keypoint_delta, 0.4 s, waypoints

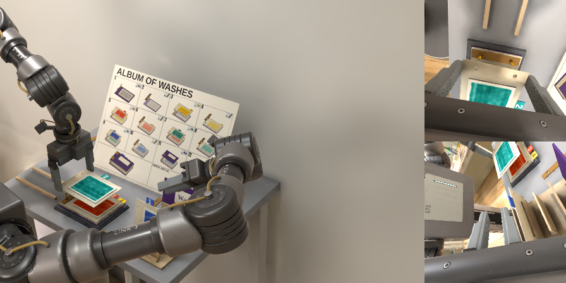R -124 960 1282, -88 45 17, 47 71 53, 20. L -382 1053 1459, 0 100 0, 63 0 78, 99. Camera 1136, -1 54 84, 100 2 0

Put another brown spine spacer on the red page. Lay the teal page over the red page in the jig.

R501495471540568514549535533 L494526503494499500506499502
